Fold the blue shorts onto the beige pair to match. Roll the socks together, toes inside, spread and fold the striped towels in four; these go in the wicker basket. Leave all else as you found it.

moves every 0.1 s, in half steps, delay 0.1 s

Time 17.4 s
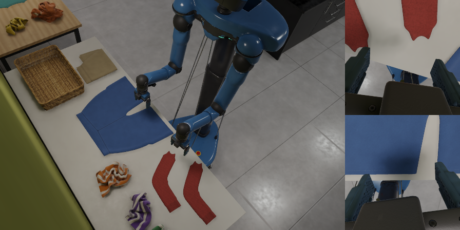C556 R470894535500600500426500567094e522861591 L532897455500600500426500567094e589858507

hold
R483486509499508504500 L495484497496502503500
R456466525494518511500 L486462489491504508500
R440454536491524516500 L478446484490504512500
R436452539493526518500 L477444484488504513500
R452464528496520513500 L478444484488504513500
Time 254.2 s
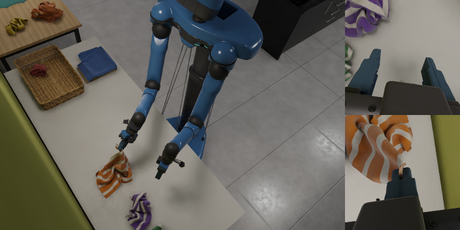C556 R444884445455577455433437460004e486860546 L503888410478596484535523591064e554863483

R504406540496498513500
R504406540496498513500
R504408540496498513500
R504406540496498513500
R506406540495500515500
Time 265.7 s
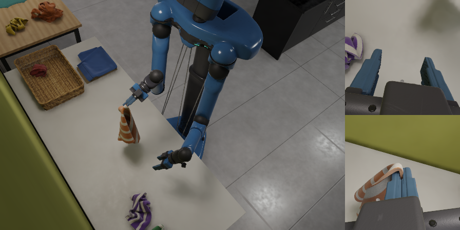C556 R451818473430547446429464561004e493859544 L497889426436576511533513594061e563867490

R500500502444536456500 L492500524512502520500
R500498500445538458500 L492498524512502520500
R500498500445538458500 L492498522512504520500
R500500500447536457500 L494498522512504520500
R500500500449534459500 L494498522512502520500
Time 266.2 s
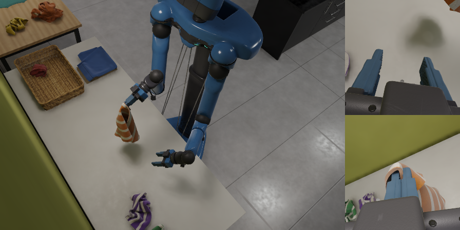C556 R451818473430547446455530584004e493860544 L495888432424561522534509594058e566868493

R500500500452532463500 L492498524512502520497
R500498502455530466500 L492498524512504520500
R500498502457528468500 L494498524512504520500
R500500500461526469500 L494498522512502520500
R500500500466522474500 L494498522512502520500
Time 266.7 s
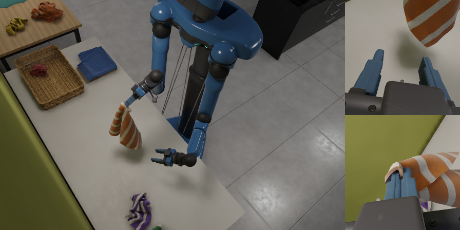C556 R450818474430547446496573568004e493860545 L493888438414542530535504594055e568869496

R500498500473518479500 L496498521512504520500
R500498502478516482500 L496498521512504520497
R500500500484510489500 L494498522512502520500
R502500500491506494500 L496498521510502518500
R500498502495504497500 L498498513506502511500
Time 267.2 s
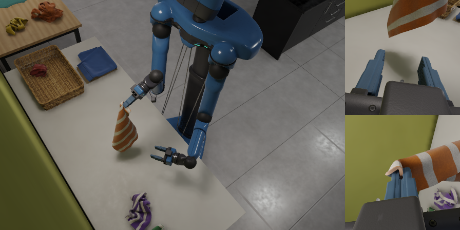C556 R450818473430547446518585550004e493860545 L492888444409521536537500593052e569870499

L499498504
R500500500
hold
hold
hold
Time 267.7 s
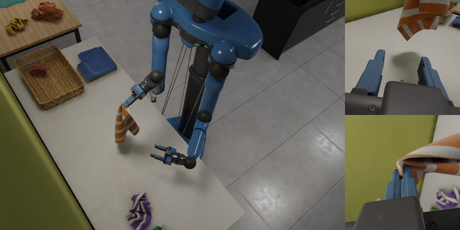C556 R450818473430547446520585548004e493860545 L492888445409518537537500593052e569870500

hold
hold
hold
hold
hold
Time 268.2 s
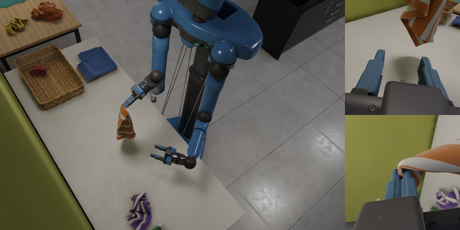C556 R450818473430547446520585548004e493860545 L492887445409518537537500593052e569870500

hold
hold
hold
hold
hold
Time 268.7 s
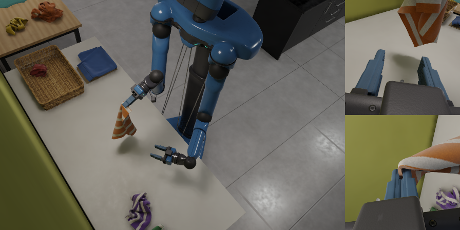C556 R450818473430547446520585548004e493860545 L492887445409518537537500593052e569870500

hold
hold
hold
hold
hold
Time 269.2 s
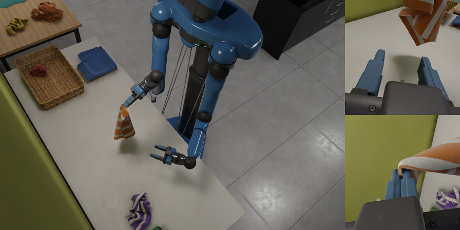C556 R450818473430547446520585548004e493860545 L492887445409518537537500593052e569870500

hold
hold
hold
hold
hold
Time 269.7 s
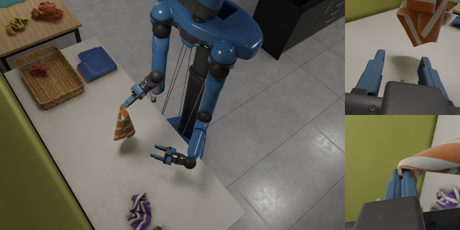C556 R450818473430547446520585548004e493860545 L492887445409518537537500593052e569870500

hold
hold
hold
hold
hold
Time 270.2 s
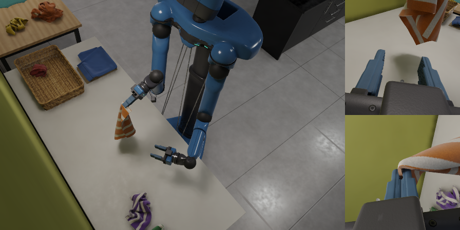C556 R450818473430547446520585548004e493860545 L492887445409518537537500593052e569870500

hold
hold
hold
hold
hold
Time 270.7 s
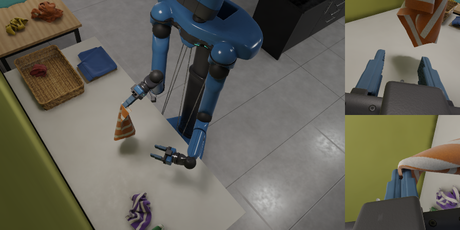C556 R450818473430547446520585548004e493860545 L492887445409518537537500593052e569870500

hold
hold
hold
hold
hold
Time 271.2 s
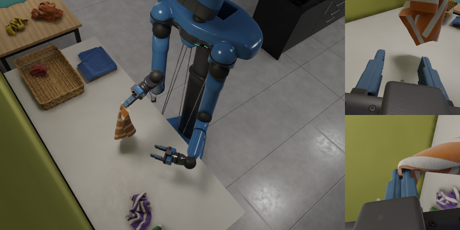C556 R450818473430547446520585548004e493860545 L492887445409518537537500593052e569870500

hold
hold
hold
hold
hold
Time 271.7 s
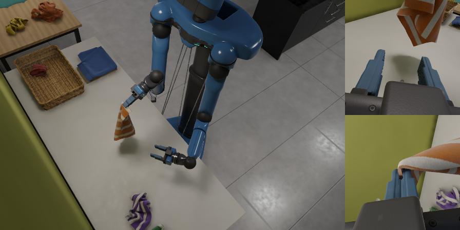C556 R450818473430547446520585548004e493860545 L492887445409518537537500593052e569870500

hold
hold
hold
hold
hold
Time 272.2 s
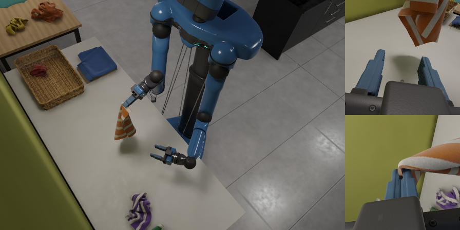C556 R450818473430547446520585548004e493860545 L492887445409518537537500593052e569870500

hold
hold
hold
hold
hold
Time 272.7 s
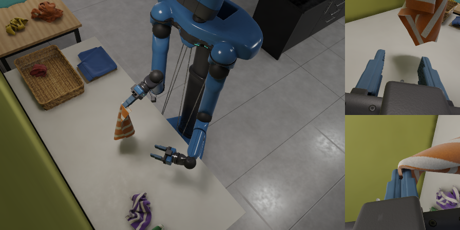C556 R450818473430547446520585548004e493860545 L492887445409518537537500593052e569870500

hold
hold
hold
hold
hold
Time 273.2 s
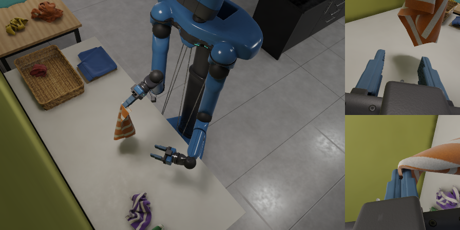C556 R450818473430547446520585548004e493860545 L492887445409518537537500593052e569870500

hold
hold
hold
hold
hold
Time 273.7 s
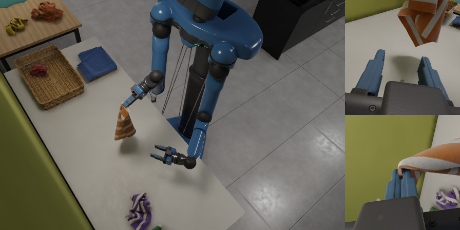C556 R450818473430547446520585548004e493860545 L492887445409518537537500593052e569870500

hold
hold
hold
hold
hold
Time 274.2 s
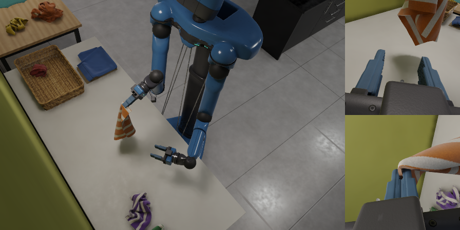C556 R450818473430547446520585548004e493860545 L492887445409518537537500593052e569870500

hold
hold
hold
hold
hold
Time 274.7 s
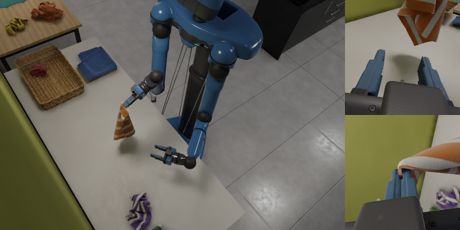C556 R450818473430547446520585548004e493860545 L492887445409518537537500593052e569870500

hold
hold
hold
hold
hold
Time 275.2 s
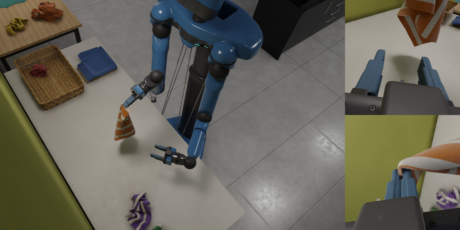C556 R450818473430547446520585548004e493860545 L492887445409518537537500593052e569870500

hold
hold
hold
hold
hold
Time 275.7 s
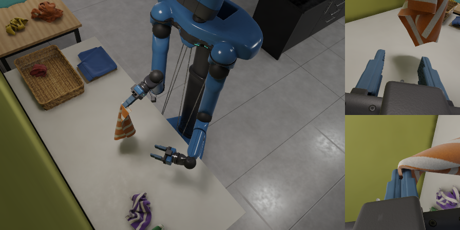C556 R450818473430547446520585548004e493860545 L492887445409518537537500593052e569870500

hold
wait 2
R500500502500498500500
R500500502500496500500
R502498502500492500500
R503498504500490500500
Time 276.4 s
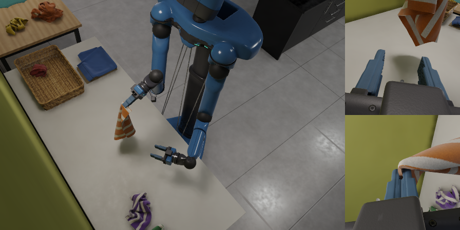C556 R450818474431547445519585549004e493860545 L492888445409518537537500593052e569870500

R503500504500486500500
R503500504500482500500
R503498506500480500500
R503498506500478500500
R503498506500476500500
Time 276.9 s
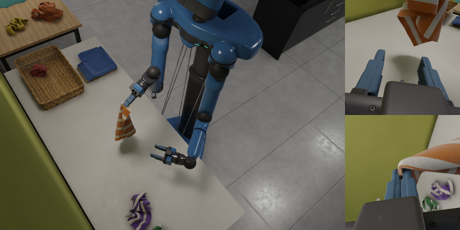C556 R451818474440547435512585551004e491861548 L492887445409518537537500593052e569870500

R505500505500474500500
R505500505500470500500
R503498507500470498500
R503500507500470498500
R505500507500468500500
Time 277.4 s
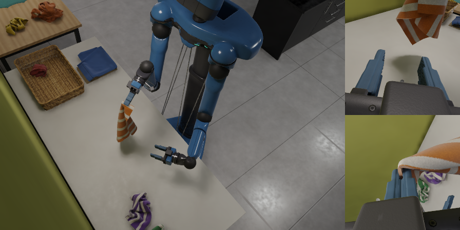C556 R452817476459547422498585552004e485863552 L492887445409518537537500593052e569870500

R505500507500466500500
R505500507500466500500
R505500507500466500500
R505498507500466500500
R505498507500466500500
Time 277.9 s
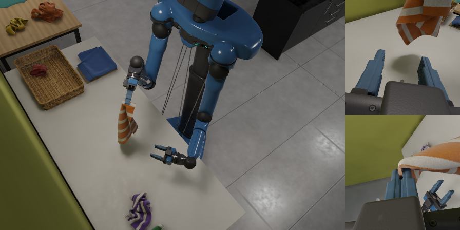C556 R454818478485547413482585549004e477863556 L492887445409518537537500593052e569870500

R505500507500466500500
R505500507500468500500
R505498507500470500500
R505498505500470500500
R505498505500472500500
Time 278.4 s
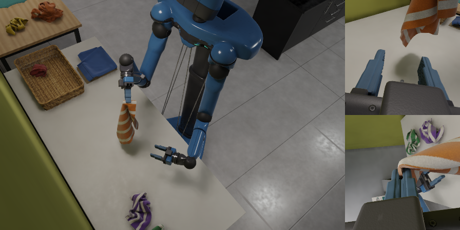C556 R455818480513547413468585541004e469862558 L492887445409518537537500593052e569870500

R505498505500474500500
R503500506500476500500
R503500506500480500500
R503500504500482500500
R503500504500486500500
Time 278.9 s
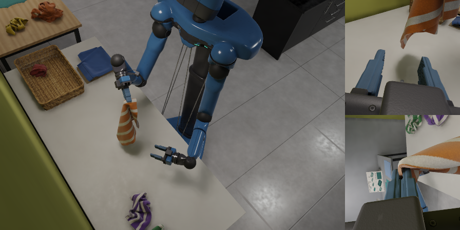C556 R456818481533547418459585533004e464860557 L492888445409518537537500593052e569870500

R503500504500488500500
R502498502500492500500
R500498500500494500500
hold
hold
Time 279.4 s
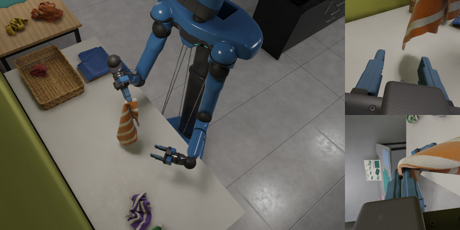C556 R457818482541547422456585528004e461858556 L492887445409518537537500593052e569870500

R502500502
hold
hold
hold
hold
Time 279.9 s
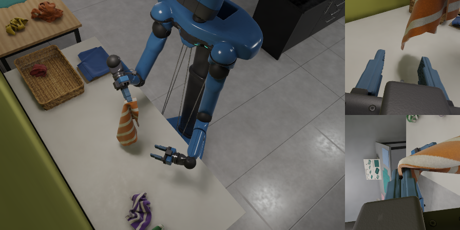C556 R457818482542547422456585528004e461858556 L492887445409518537537500593052e569870500

hold
hold
hold
hold
hold
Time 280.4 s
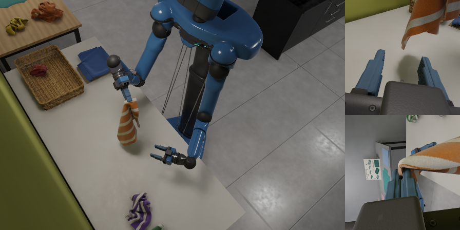C556 R457818482542547422456585528004e461858556 L492887445409518537537500593052e569870500

hold
hold
hold
hold
hold
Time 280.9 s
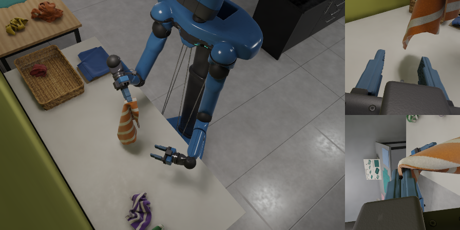C556 R457818482542547422456585528004e461858556 L492887445409518537537500593052e569870500

hold
hold
hold
hold
hold
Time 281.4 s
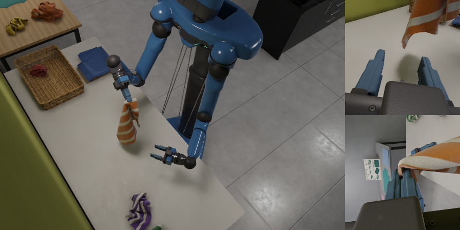C556 R457818482541547422456585528004e461858556 L492887445409518537537500593052e569870500

hold
hold
hold
hold
hold
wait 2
